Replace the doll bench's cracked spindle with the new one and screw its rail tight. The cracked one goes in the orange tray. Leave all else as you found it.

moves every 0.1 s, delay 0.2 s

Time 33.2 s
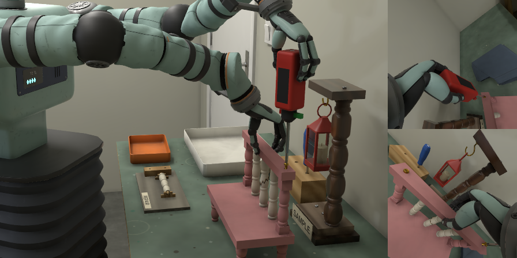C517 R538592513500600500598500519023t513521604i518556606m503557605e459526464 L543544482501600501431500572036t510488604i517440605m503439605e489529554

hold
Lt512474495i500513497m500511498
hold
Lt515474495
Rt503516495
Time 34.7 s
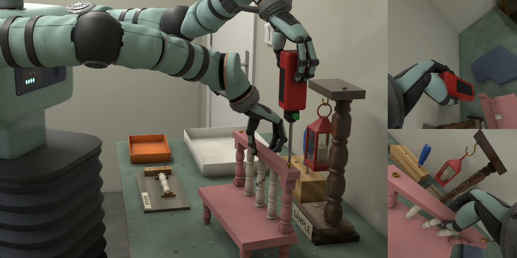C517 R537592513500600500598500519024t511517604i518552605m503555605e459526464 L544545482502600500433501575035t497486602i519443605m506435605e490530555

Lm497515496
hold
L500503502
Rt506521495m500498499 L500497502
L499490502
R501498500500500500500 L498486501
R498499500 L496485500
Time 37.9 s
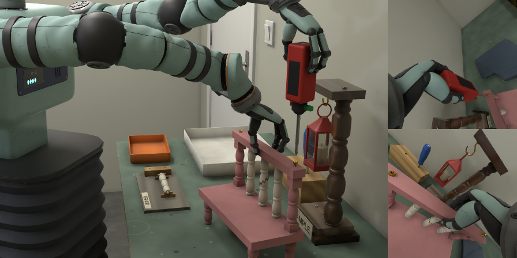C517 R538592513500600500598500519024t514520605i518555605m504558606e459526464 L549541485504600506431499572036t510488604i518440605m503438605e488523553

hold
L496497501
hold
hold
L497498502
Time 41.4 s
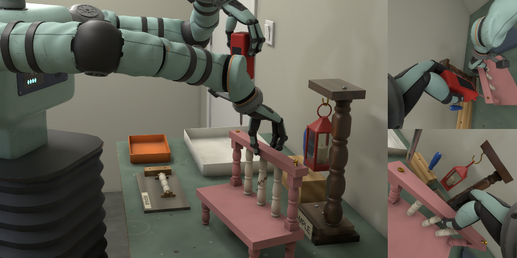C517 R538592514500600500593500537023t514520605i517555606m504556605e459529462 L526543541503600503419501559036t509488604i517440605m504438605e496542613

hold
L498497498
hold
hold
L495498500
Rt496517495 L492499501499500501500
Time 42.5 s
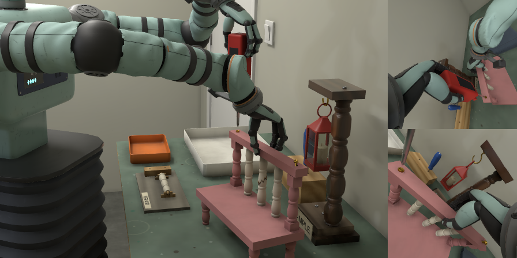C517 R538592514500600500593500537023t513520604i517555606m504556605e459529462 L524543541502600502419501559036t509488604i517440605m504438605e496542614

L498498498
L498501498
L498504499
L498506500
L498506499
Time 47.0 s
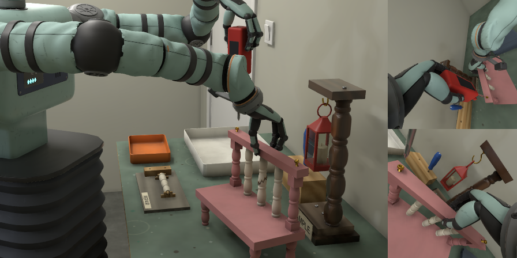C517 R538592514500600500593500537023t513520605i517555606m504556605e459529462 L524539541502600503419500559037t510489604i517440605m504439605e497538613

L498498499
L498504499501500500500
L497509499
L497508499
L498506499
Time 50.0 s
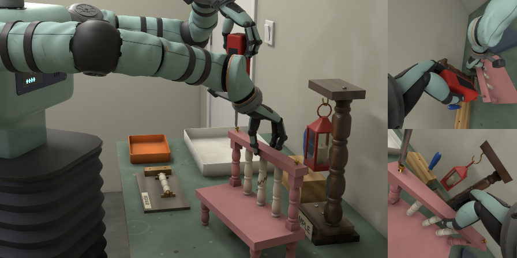C517 R538592514500600500593500537023t513520605i518555606m504556605e459529462 L524544541502600503419500559036t511489604i517440605m503439604e496542613

L497487499
L496490499
hold
hold
hold
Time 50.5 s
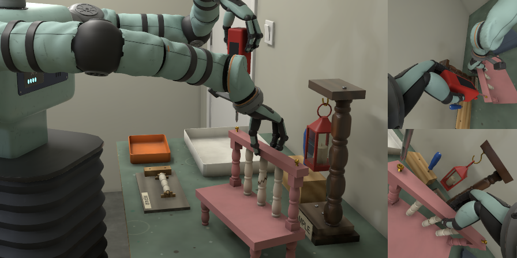C517 R538592514500600500593500537023t513520605i518555606m504556605e459529462 L524540541502600503419499559037t512489604i517440605m503439605e497538613

hold
Lt501474494i500515496
L498491499
L498479499
R497495499 L497467499e502479493
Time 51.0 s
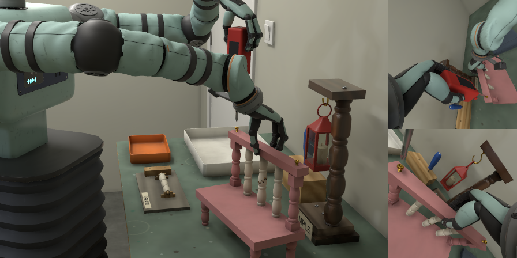C517 R538592514500600500593500537023t513520605i518555606m504556605e459529462 L524540541502600503419499559037t511489604i517440605m503439605e497538613

R497491499 L497459499e502473490
R498489499 L498462499
R498488500 L498470500
R498490500 L498480500
R498495500e500498502
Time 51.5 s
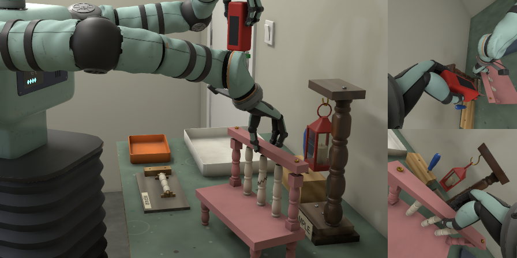C517 R538590513500600500593500537023t513520605i518555606m504556605e458528461 L524524540501600503419499559037t511488604i517440605m503438605e497526610

Re500497503
hold
hold
hold
R490488499
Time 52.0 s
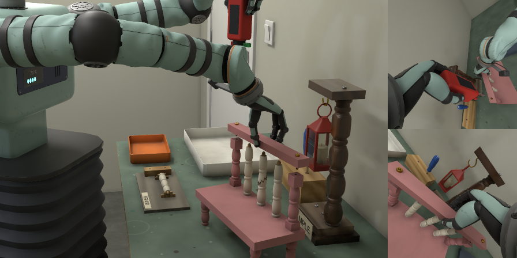C517 R538587514500600500593500537023t513520605i518555606m504556605e458526462 L524520541502600503419499559037t511488604i517440605m503438605e497522610

R481481498499500500500
R469490493498501500500
R462505489
R467524484
R478539482500501501500
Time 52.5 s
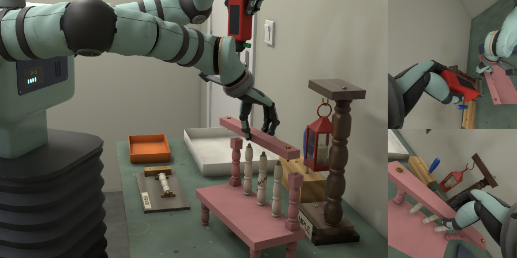C517 R531583513501600498593500536023t513520605i518555606m504556605e456519456 L524520541502600503419499559037t511488604i517440605m503438605e497522610

R486547484500501502500
R491548489501500502500
R496543496
R500535501501500501500
R500527503
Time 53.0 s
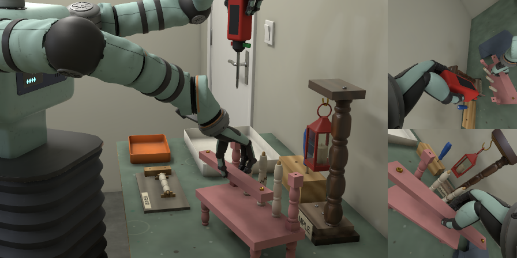C517 R520605505499600499594502535023t513520605i518555606m504556605e453529447 L524520540502600503419499559037t511488604i517440605m503438605e497522609

R499520502
R498514500
R498508499e501506503
R498506499e501504503
R499505500t500513497i500493498m500496499e501505503
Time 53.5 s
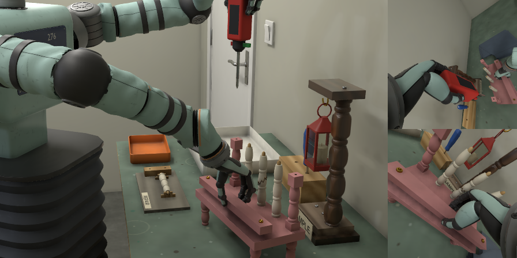C517 R521619505498600500593502535023t513520605i518555606m504556605e454540450 L524520541502600503419500559037t511488604i517440605m503438605e497522610

R499502500t500504499i500497499m500499499e500504502
R498500500t500499500i500501500m500501500e500502501
Rt500499500i500501500m500501500e500500501
Rt500498500i500502500m500502500
Rt500498500i500503500m500502500
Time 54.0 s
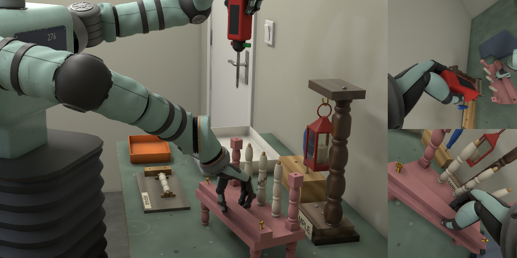C517 R521622505498600500593502535025t513519605i518556606m504557605e454542451 L524520541502600503419500559037t511488604i517440605m503438605e497522610

Rt500495500i500508500m500506500
Rt500491500i500515500m500510500
Rt500493500i499516499
Rt500496500i499513499
Ri500505499
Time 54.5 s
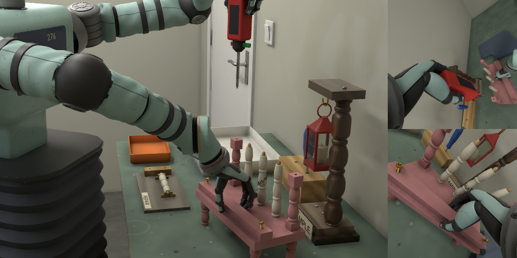C517 R521622505498600500593502535041t513512605i518566606m504565605e454541451 L524520541502600503419499559037t511488604i517440605m503438605e497522610

Ri500497500
Ri500495501
hold
Rm499502500
Rt500501500i500498500
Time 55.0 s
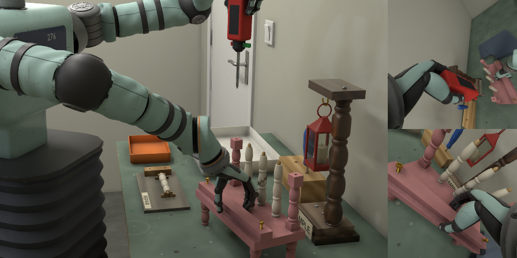C517 R521622505498600500593502535047t513509605i517570605m504568605e454542451 L524520541502600503419499559037t511488604i517440605m503438605e497522610

Rm499500500
R498496500501500500500m500499500 L496497500501499500500
R498484500 L487497501502496499500
R496471501502501500500t500497500i500503500m501503500 L479500502504493499500
R488466507507503500500t500491500i500509500m500509500 L479510508504489499500
R480467514512504501500t500486500i500514500m500514500 L483521513503486499500e495498516
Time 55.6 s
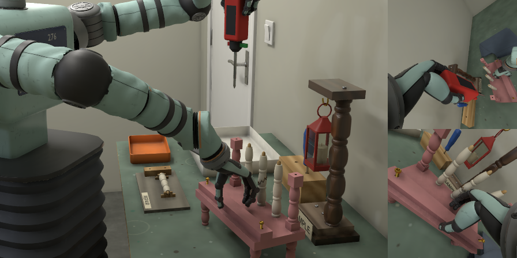C517 R521618506498600501594502535046t513510605i517568605m503569605e454540450 L521520541502600505417499555037t510488604i517440605m503438605e496520611

R477472518516505501500t500484499i500516499m500516500 L492531516502484499500e496507518
R476476520518506501500 L500538518501484500500e496512518
R478479520518506502500 L500540516500484500500e497515516
R482481518518506502500 L495540511499484500500m501511497e498512512
R487480516518506502500 L491535507498484500500e498508507
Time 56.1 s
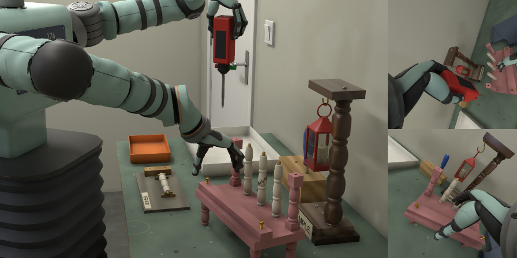C517 R510603515498596527597495526080t513492604i517587605m503587605e449535441 L516537549501600510405498530037t510488604i517440605m503438605e493520620

R492480514519506502500 L489530504498486500500
R498481512519506501500 L490522501498489499500
R503482511518505501500 L493514500498493499500
R506482511518505502500 L496506500499497500500
R506482512518505502500
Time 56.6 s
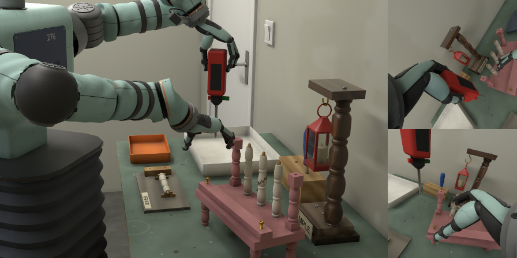C517 R506592524499581558599492512080t513491604i517587605m503588605e445543435 L513555552501600506400500505037t510489604i517440605m504439605e492524624

R505483513518505502500
R504483515519505502500
R502482516519505501500
R500483516518505501500
R500484517518504502500
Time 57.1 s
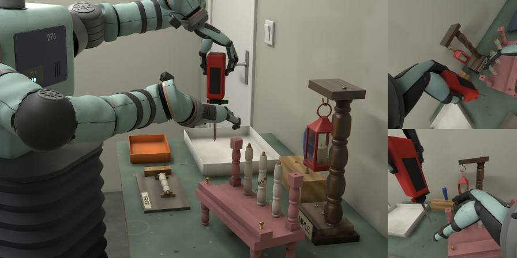C517 R510582533503557582600495500080t513491604i517587605m503588605e443553436 L512556552500600505400500503037t510489604i517440605m504439605e492525624

R500485517517504502500
R499487513513503501500
R499491508509502501500
R499495504
hold
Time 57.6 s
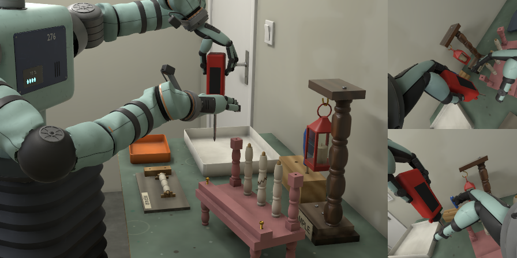C517 R511574541507532595600500493080t513491604i517587605m503588605e440569442 L512556552500600505400500503037t510489604i517440605m504439605e492525624

hold
hold
R497502510500504500500e499513512
R497505520500506500500e498524524
R497505522500504500500
R496504520500502500500
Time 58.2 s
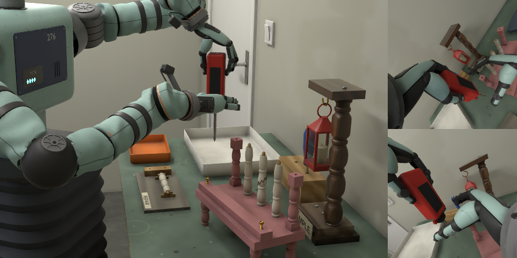C517 R511575545511529595599501489080t513491604i517587605m503588605e440573446 L512556552500600505400500503037t510489604i517440605m504439605e492525624

R491502513
R487499505
R486499501
R487498500
R491498500i501497501
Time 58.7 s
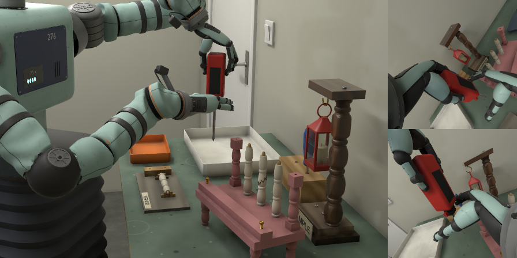C517 R507577552513530595599501486080t513491604i517589604m503588605e438582455 L512556552500600505400500504036t510489604i517440605m504439605e492525624

Ri501496501
R502498500
R506498499 Lt505474495m499511496
R504498498i500497501
Ri500499501
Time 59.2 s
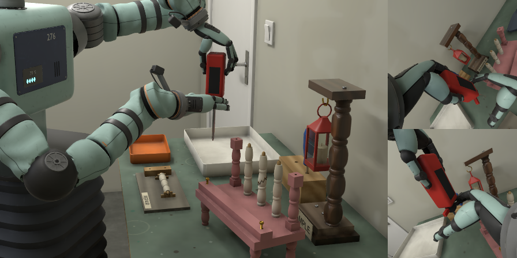C517 R506577553513530595599501486080t513491604i518587604m503588605e437583455 L512556552500600505400500503036t509489604i518441605m504439605e492525624

Ri500501500
hold
R499498498
R500496492 Lt502473494i500514496
R501494485i500503499
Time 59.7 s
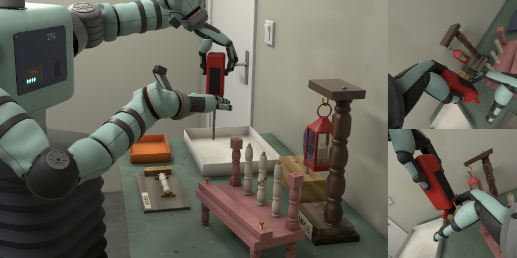C517 R507577552513530595599501486080t513491604i518586605m503588605e438582455 L512556552500600505400500504037t512489604i517441605m503439605e492525624

R501492479
R501491477i500503499 L498496500500499500500
R501493481499500499500e500485482 L495490507499496500500
R501495487e501487487 L493484516499493499500
R499496494e501493493 L492479524498490499500
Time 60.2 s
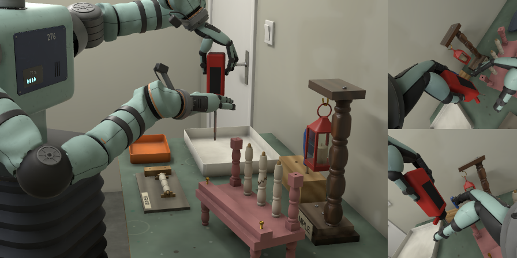C517 R509574543513530595599500486080t513491604i518586605m503588605e437579448 L512556553500600505400500502037t512489604i518441605m503439605e492524625

Re500498498 L492477527497489500500t501473494
R498498500 L493480522498490500500
L494485515499493500500
L497491507
L498495501500499500500
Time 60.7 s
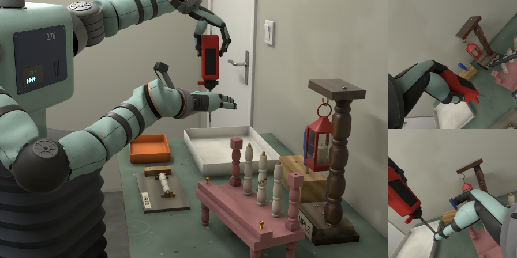C517 R509573541513530594599500486080t513491604i518585606m503588605e437575444 L509546565500600501401500485036t511489604i518441605m503439605e485515634

hold
hold
hold
B498506507
B494516519
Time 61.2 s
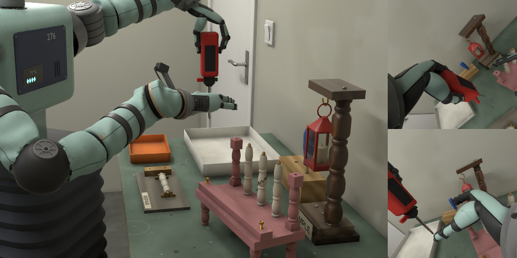C517 R509573540513530594599500486080t513491604i518585606m503588605e437575444 L509545566500600500401500483036t511489604i518441605m503439605e483513635

L499498503 B489527531
B485537542
B481546553
B478553561
B476557565
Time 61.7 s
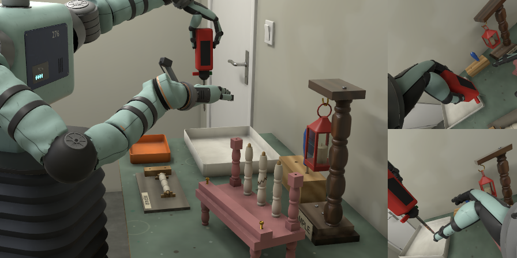C517 R507573566503530595600500497080t513491604i518585606m503588605e445575460 L504545591500600501404500472036t511489604i518441605m503439605e473513655

B475558567
B475557567
B476555565
B478550559
B482544551
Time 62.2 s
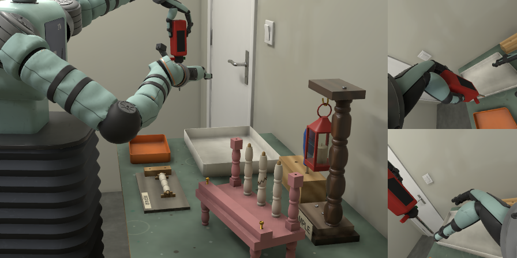C517 R492573629479530593598500522080t513491604i518585606m503588605e458575508 L483545652500600500414500449036t511489604i518441605m503439605e438513703

Lt500473494m501511496 B486535540
B490525529
B494514516
hold
Lt503474494
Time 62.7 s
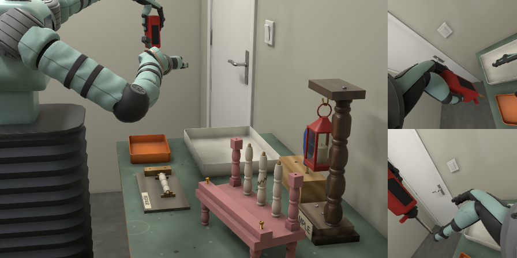C517 R474573665465531588593500537080t513491604i518585606m503588605e461575542 L462545687500600500423500436036t509489604i518441605m504439605e407513732

hold
hold
hold
Lt504474494
hold
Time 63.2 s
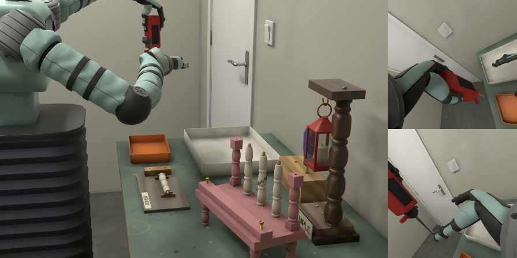C517 R475573663464530589593500537080t513491604i518585606m503588605e461575545 L462545685500600501423500436036t509489604i518441605m504439605e405513733

hold
hold
hold
R501502494496500497500t500507501i500497500m500495500
R504506489492501494500t500513501i500492500m500489500
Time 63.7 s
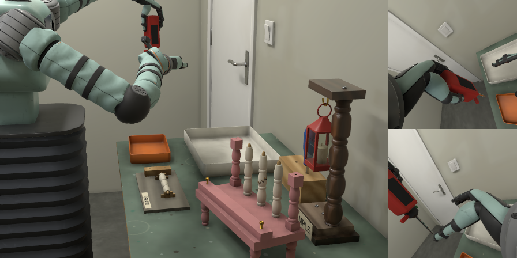C517 R475573664465530588593500537080t513491604i518585606m503588605e461575545 L462545686500600500423500436036t510489604i518441605m504439605e405513733

R506509485489501491500t500513500i500491499m500488500
R508511481486501489500t500510500m500488500
R509512479485502489500t500510500i500494499m500488500
R509512479485502489500t500506500i500490500m500489500
R509513480485501489500t500505500i500494500m500495500
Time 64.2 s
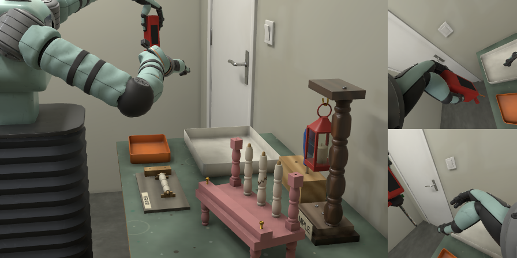C517 R479579657472551581593493536056t513506605i518575605m503574605e463570540 L462545686500600500423500436036t510489604i518441605m504439605e405513733

R509513481485501489500t500504500i500495500m500497500
R509513480485502489500t500499500i500499500m500499500e505484494
R509512480484501489500t500503500i500497500m500498500
R508513481484501489500t500501500i500498500m500499500
R508514481485502489500t500504500i500497500m500499500 Lt504473494i499514496
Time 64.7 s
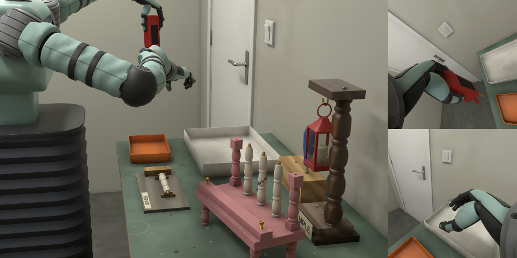C517 R485588646488576564592483537042t513512605i518567605m504565605e466562535 L462545686500600500423500436036t510489604i518441605m504439605e405513733

R509513481485502488500t500510498i500493499m500496499
R509513481485501488500t500501500i500499500m499500500
R508514481485501489500i500501500m500501500
R508514481485502489500
R508514480485502489500i500502500
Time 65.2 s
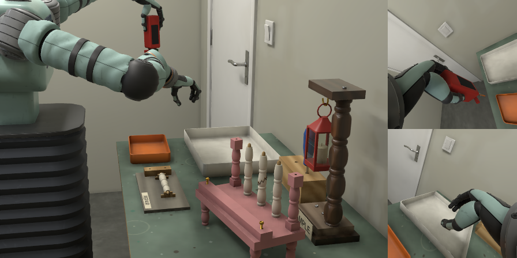C517 R491597635509592539588474541032t513518604i518562605m503563605e467558533 L462545686500600500423500436036t512489604i517440605m504439605e405513733

R507514480485501489500e501498501
R505513478485501489500e500498499
R502512476485500488500e499501497
R498511473485499488500e497503493
R495511471486499488500e496504490 Lt501473494
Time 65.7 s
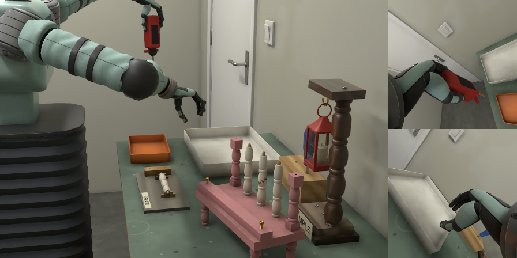C517 R496605623530595512582468547037t513515605i518565605m504565605e467557533 L462545686500600500423500436036t512489604i517440605m504439605e405513733

R491510469486499488500e494504487
R488509466486498488500e493504484
R485508463486497488500e491503480
R482508461486496488500e489504478
R479506460487496488500e488502475
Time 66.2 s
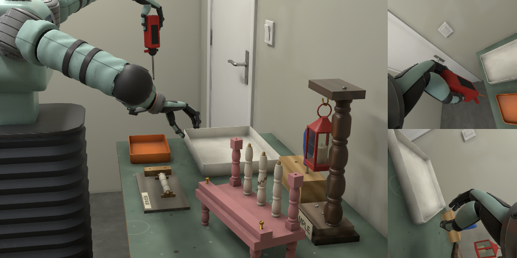C517 R493611605551585489572464559037t513515605i518565605m504565605e464559526 L462545686500600500423500436036t511489604i517441605m504439605e405513733

R477505458487495488500e486500474
R478504456487494489500e485494471
R481503455487494489500e484490471
R487502453487493489500e484483471
R493501453488492490500e485476472
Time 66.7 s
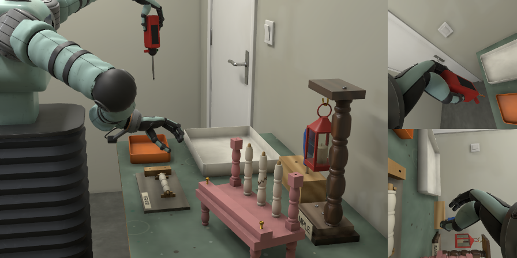C517 R483614582570567477557466574037t513515605i518565605m504565605e457559511 L462545686500600500423500436036t511489604i517441605m504439605e405513733

R500500453489491491500e486470475
R507499453490490491500e486466477
R515497455491489492500e481467477
R522496456491488493500e477469477
R528494457492487494500e476475481
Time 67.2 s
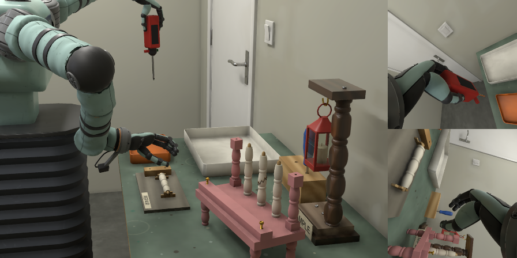C517 R484614556586547479537474589037t513515605i518565605m504565605e448545496 L462545685500600500423500436036t511489604i517441605m504439605e405513733

R532493459493487495500e480480486
R535492461493487496500e486485492
R538492462493487496500
R538492462493488496500
R537493463493488496500
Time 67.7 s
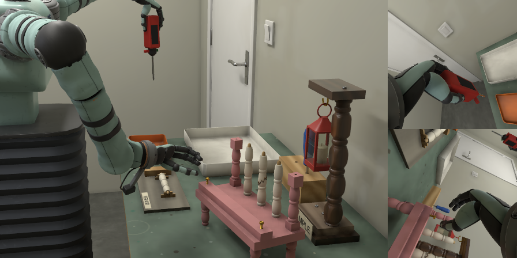C517 R502611534593536495511485598037t513515605i518565605m504565605e437532487 L462545685500600500423500436036t511489604i517441605m504439605e405513733

R536492464493488495500
R533493467493489495500
R525494474495492496500
R516495483497495498500
R508496492498498499500
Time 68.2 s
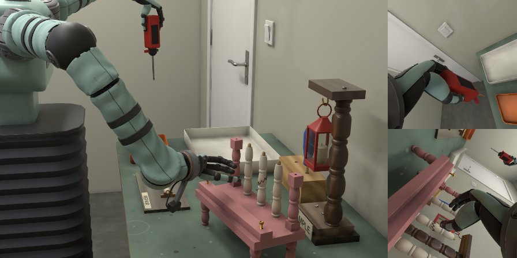C517 R522607515595529513488497599037t513515605i518565605m504565605e441533489 L462545685500600501423500436036t511489604i517441605m504439605e405513733

hold
hold
R498498500
hold
hold
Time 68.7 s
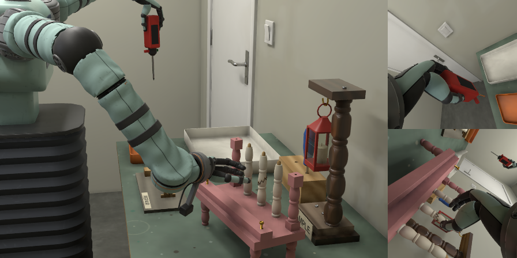C517 R525607511595528515484500599037t513515605i518565605m504565605e444535491 L462545685500600501423500436036t511489604i517441605m504439605e405513733

R499499501
R500499502
hold
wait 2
R506499502
R514501504500500499500
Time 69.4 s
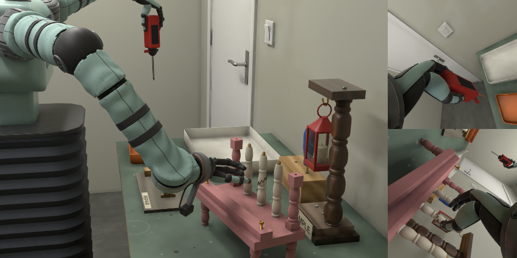C517 R526607512595528515485500599037t513515605i518565605m504565605e444535491 L462545685500600500423500436036t511489604i517441605m504439605e405513733

R517503504
R517503504
R514502503
R510501502
hold
